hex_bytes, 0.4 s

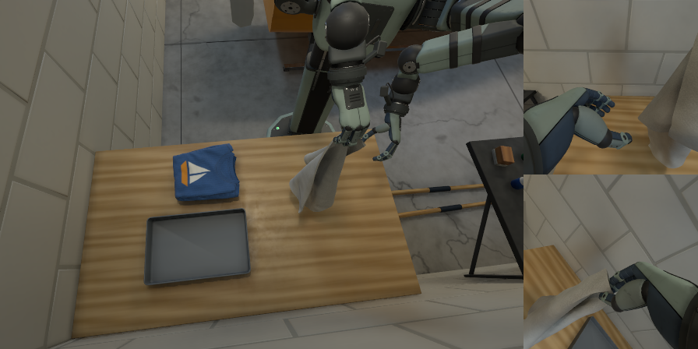R 192 465 263, 4 99 -12, 25 -13 -96, 0, tips 13 34 103, 18 47 105, 4 47 104, -10 41 103. L 345 672 336, -66 67 -36, -49 -1 87, 52, tips 12 -7 105, 18 -71 105, 3 -72 105, -11 -72 102. Base. Camera 982, 3 94 35, 100 -3 0

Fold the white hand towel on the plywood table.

84C871814813862511FFF8008008008008008008008008008008008008008008008008008005B4800800800800800800800800800800800800800800800
